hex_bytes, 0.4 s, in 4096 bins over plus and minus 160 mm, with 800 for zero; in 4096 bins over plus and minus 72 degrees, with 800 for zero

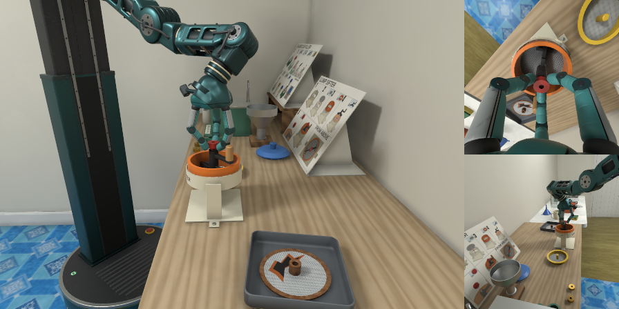R -46 239 687, 0 100 0, 93 0 37, 23, tips 0 -20 152, 17 10 151, -17 10 151. Base. Camera 412, 0 36 93, 100 0 0

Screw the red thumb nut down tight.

8038068028077FD57ACCD80079D81385983B81B7A783B81A800800800
